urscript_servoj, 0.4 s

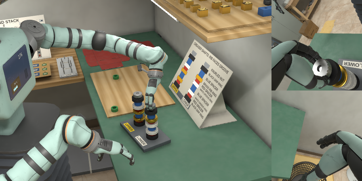R joints 21 52 -15 124 75 -90 78, 441 -222 1057, 0 35 -94, 100 0 0, 81, tips 13 -10 103, 18 89 104, 3 90 105. L joints 57 49 -55 68 135 -87 -51, 513 210 985, 0 0 -100, 11 99 0, 33, tips 12 -14 104, 20 -61 105, 6 -60 106. Torso joints 362. Base. Camera 643 -1045 1765, -13 86 -49, 99 12 -6
servoj([0.3616, 0.9052, -0.2582, 2.1697, 1.3108, -1.5685, 1.3591]) # right
rq_move(0) # right
set_thumb([0.013, -0.010, 0.103]) # right
set_index([0.018, 0.089, 0.104]) # right
set_middle([0.003, 0.090, 0.105]) # right
servoj([1.0000, 0.8558, -0.9612, 1.1924, 2.3521, -1.5173, -0.8974]) # left
rq_move(150) # left
set_thumb([0.012, -0.014, 0.104]) # left
set_index([0.020, -0.061, 0.105]) # left
set_middle([0.006, -0.060, 0.106]) # left
set_torso([0.362])
set_base([0.000, 0.000, 0.0000])

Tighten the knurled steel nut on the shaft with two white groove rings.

servoj([0.3619, 0.9051, -0.2588, 2.1717, 1.3106, -1.5696, 1.3612]) # right
servoj([1.1763, 0.5964, -1.0184, 0.7341, 2.6264, -2.2164, -1.3096]) # left
rq_move(197) # left
set_thumb([0.013, -0.025, 0.102]) # left
set_index([0.019, -0.052, 0.103]) # left
set_middle([0.005, -0.051, 0.103]) # left
set_base([0.000, 0.000, -0.0003])
